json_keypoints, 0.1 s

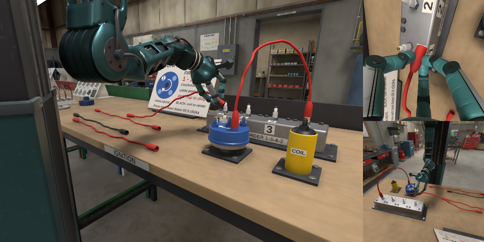R 408 141 131, 53 8 -85, -85 -3 -53, 7, tips 0 -24 151, 4 2 153, -6 3 153. Base. Camera 3 -427 234, 42 87 -25, 90 -43 0
{"arm": {"points": [344.7, 130.7, 232.2, 419.5, 141.0, 137.9, 396.8, 140.1, 123.6], "thumb": [0.0, -23.6, 150.9], "index": [4.2, 2.4, 152.8], "middle": [-5.8, 3.3, 153.4]}, "base": [0.0, 0.0, 0.000]}

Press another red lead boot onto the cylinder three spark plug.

{"arm": {"points": [367.9, 117.9, 242.2, 454.0, 136.5, 157.8, 418.5, 144.6, 134.4], "thumb": [0.0, -4.6, 141.9], "index": [-23.8, -13.6, 128.8], "middle": [23.2, -13.7, 128.4]}}
